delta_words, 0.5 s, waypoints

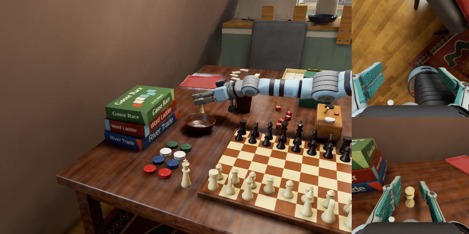R 89 438 1088, -73 39 56, 61 0 79, 44. L 312 513 85, 0 100 0, -33 0 94, 120. Camera 510, -2 43 90, 100 3 0

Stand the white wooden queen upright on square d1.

R left 1 down 19 near 2 tipaway 1 tipleft 1 L right 0
